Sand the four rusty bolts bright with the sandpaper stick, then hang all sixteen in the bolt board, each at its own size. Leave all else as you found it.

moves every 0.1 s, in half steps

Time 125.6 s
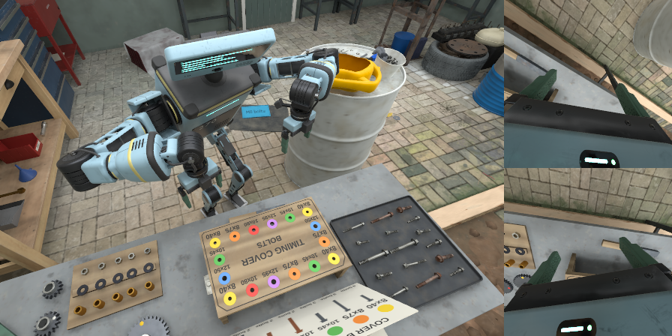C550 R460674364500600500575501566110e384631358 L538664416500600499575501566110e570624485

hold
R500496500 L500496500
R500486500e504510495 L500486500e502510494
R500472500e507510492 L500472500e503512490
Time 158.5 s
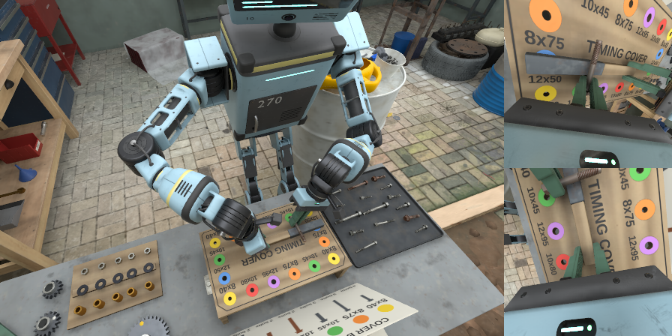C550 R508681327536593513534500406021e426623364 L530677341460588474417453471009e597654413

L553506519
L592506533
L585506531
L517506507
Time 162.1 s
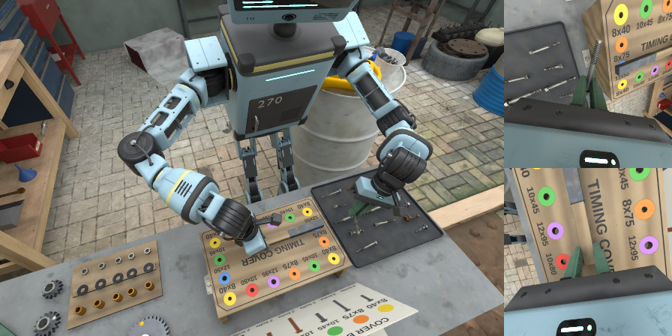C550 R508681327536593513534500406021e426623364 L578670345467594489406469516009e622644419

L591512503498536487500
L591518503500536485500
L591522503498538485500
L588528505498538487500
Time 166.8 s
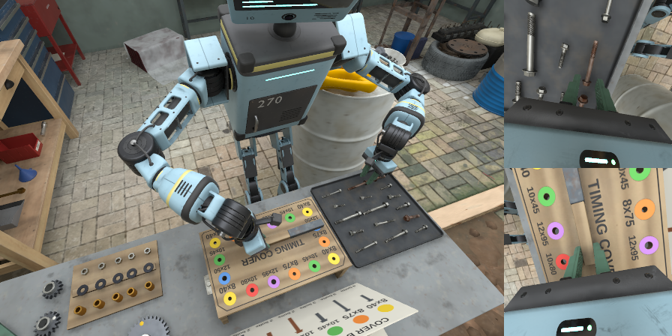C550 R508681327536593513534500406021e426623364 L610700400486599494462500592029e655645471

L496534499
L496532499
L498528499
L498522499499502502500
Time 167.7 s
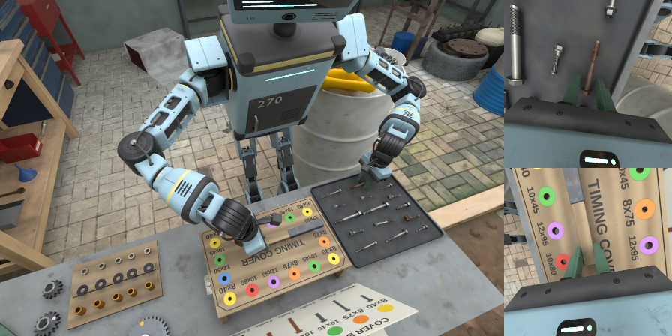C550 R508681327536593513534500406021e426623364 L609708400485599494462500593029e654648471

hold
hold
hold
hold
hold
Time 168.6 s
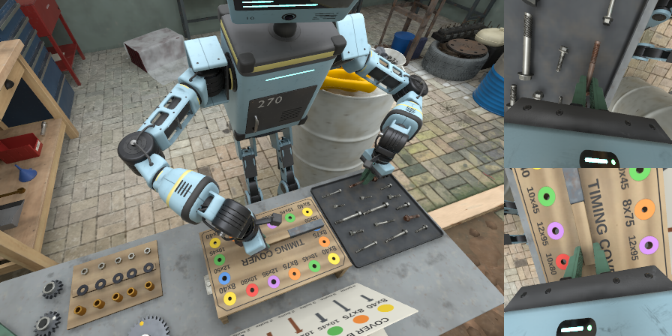C550 R508681327536593513534500406021e426623364 L609702399485599494460500592009e655647470

L482422484502476507500
L473424478502470507500
L464430473502466509500
L458434467502466509500
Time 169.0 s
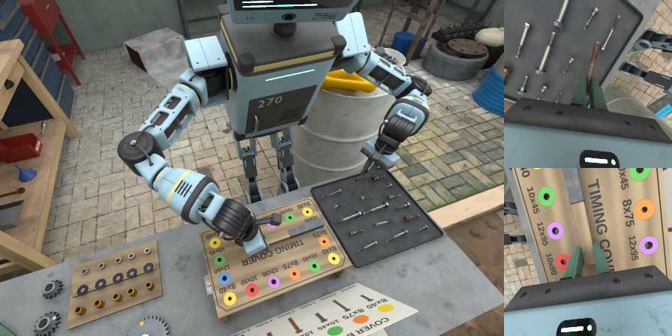C550 R508681327536593513534500406021e426623364 L602684394480598491439495579009e654644465

L451440461502466509500
L448448458500466508500
L443456454500464508500
L439462451500466508500
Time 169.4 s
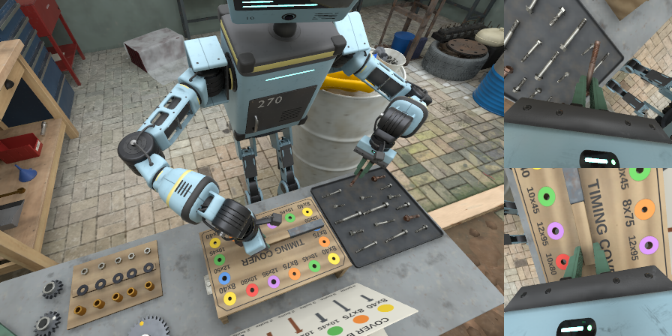C550 R508681327536593513534500406021e426623364 L590673385477596486421490561009e650646452

L437468451502466509500
L436474448502466509500
L434480448500466508500
L434482448500466508500
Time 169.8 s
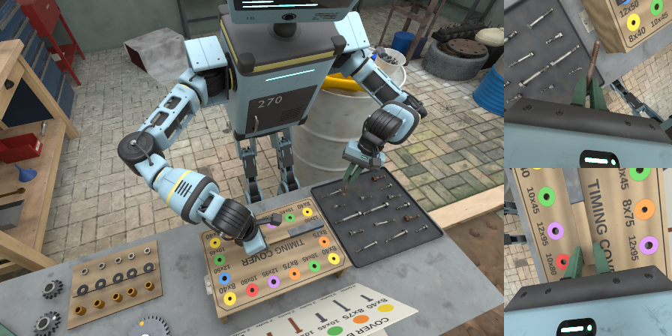C550 R508681327536593513534500406021e426623364 L576668374475595480409484539009e640647437

L434488448499464510500
L434492448499464510500
L434496448500466508500
L432496447500466508500
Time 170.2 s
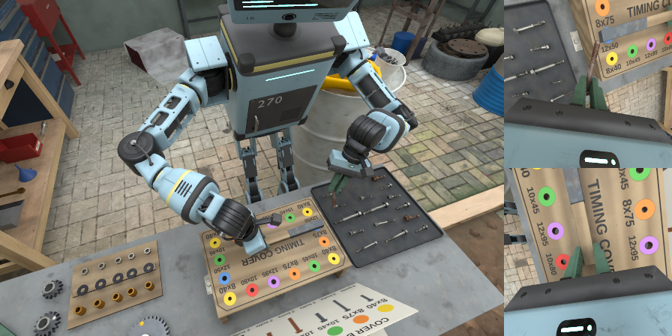C550 R508681327536593513534500406021e426623364 L562666362475593474404478514009e628649425

L432502447500466508500
L434506448500466508500
L436510448499466510500
L435514450499466510500
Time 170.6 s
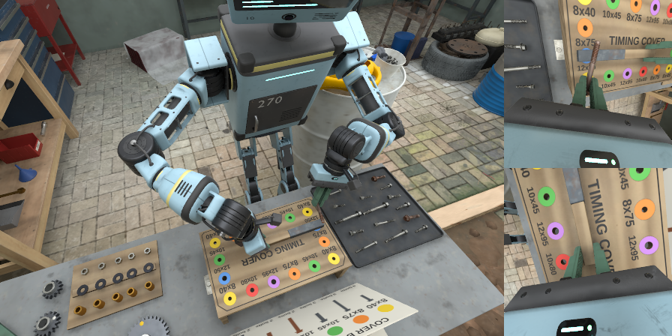C550 R508681327536593513534500406021e426623364 L547668351476592468405471489009e614649417

L443520454500466508500
L454522464500470508500
L471520477500478506500
L487518488501486504500
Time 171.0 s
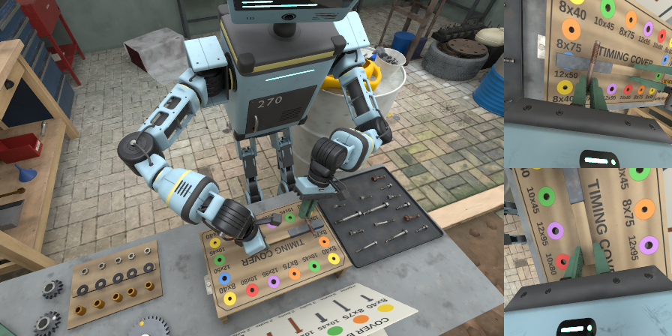C550 R508681327536593513534500406021e426623364 L538672344478591464411466470009e603651413

L495510494499492502500
hold
hold
hold
hold
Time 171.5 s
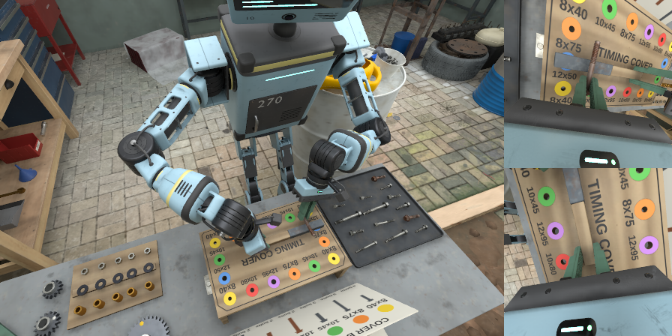C550 R508681327536593513534500406021e426623364 L538673344478590464412466468009e602652413

L540510514
L566522523
L519522506
L447512481
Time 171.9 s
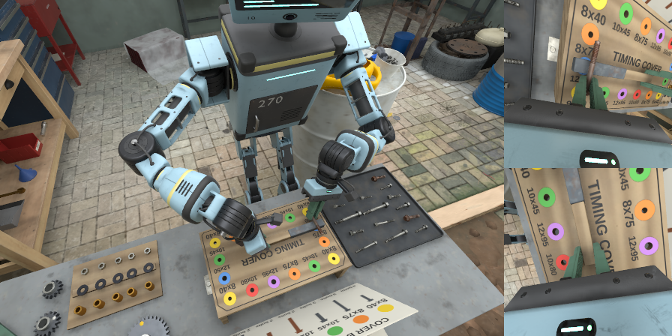C550 R509681327535593513534500406021e426623364 L545676346477590463412465468009e608654417

L408506467501500498500
L415506469
L483506495
L557506521
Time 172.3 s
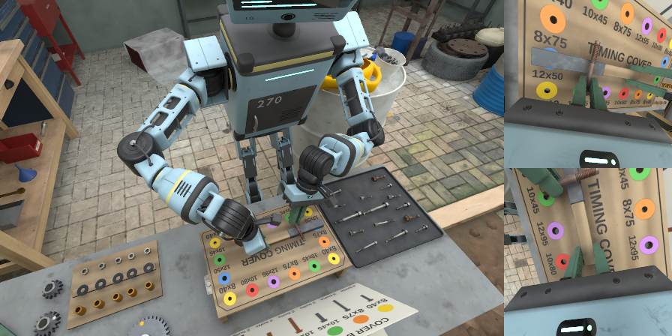C550 R508681327536592513534500406021e426623364 L531676341478590463411466469009e597652412

L592506533
L585506531
L517506507
L448506479
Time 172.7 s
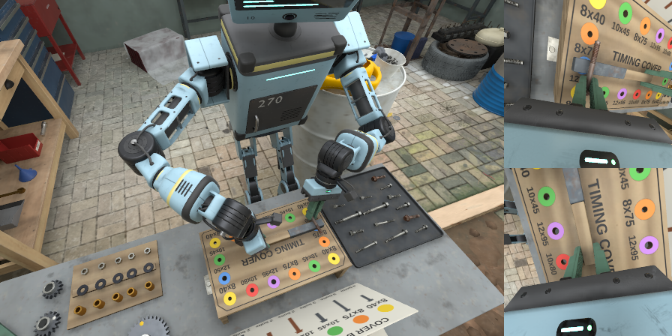C550 R508681327535593513534500406021e426623364 L543676345478590463412465468009e609654417

L410506466
L419506470
L483506495
L555506520
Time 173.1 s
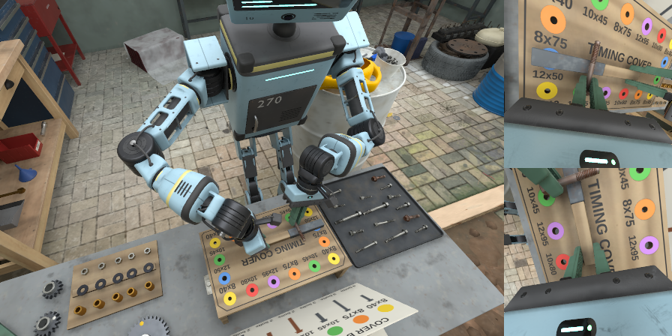C550 R508681327536593513534500406021e426623364 L533676342478590463412465469009e597651412

L592506533
L585506531
L517506507
L447506481
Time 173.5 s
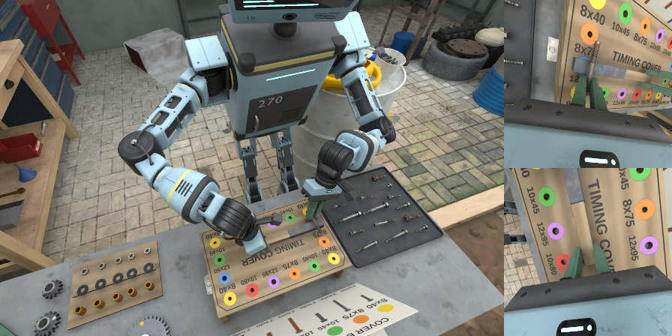C550 R508681327535593513534500406021e426623364 L543676345478590463412465468009e609654417

L409506467
L417506470
L483506495
L555506520e543520523
